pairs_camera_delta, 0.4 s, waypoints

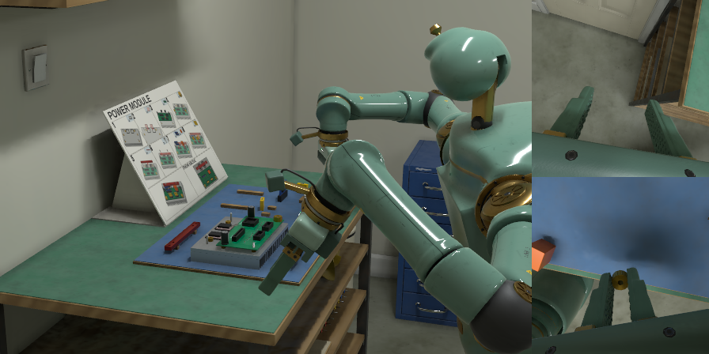R 154 39 2080, 0 96 28, -16 -28 95, 17. L 12 148 1319, -53 76 36, 25 -27 93, 60. Camera 702, 1 -96 -29

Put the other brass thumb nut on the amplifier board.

R: position x=-40 y=+12 z=-64 rotation rx=+0.1 ry=-31.3 rz=-9.4 grip=-7 | L: position x=+0 y=+0 z=+0
